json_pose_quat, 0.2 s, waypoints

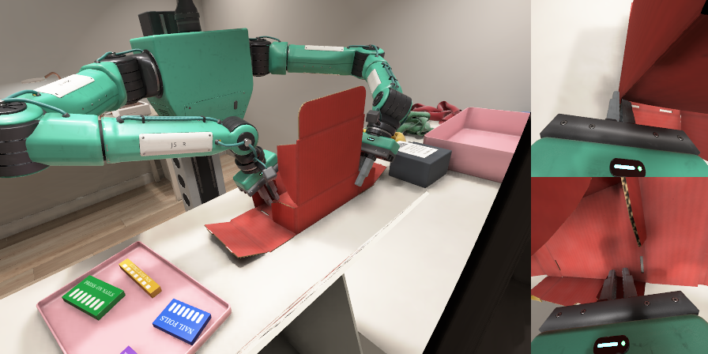R 474 -78 804, 2 36 -93, -4 -93 -36, 12. L 612 99 830, -3 -60 -80, -100 4 1, 3. Base. Camera 940 -463 1184, -69 55 -46, 66 75 -9
{"right": {"position": [0.474, -0.078, 0.804], "rotation": [0.183, -0.983, 0.021, -0.005], "gripper": 0.012}, "left": {"position": [0.612, 0.099, 0.830], "rotation": [0.232, 0.657, -0.684, 0.215], "gripper": 0.003}, "base": [0.000, 0.000, 0.000]}

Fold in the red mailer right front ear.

{"right": {"position": [0.470, -0.074, 0.804], "rotation": [0.184, -0.983, 0.021, -0.006], "gripper": 0.013}, "left": {"position": [0.612, 0.099, 0.828], "rotation": [0.230, 0.659, -0.683, 0.216], "gripper": 0.000}}
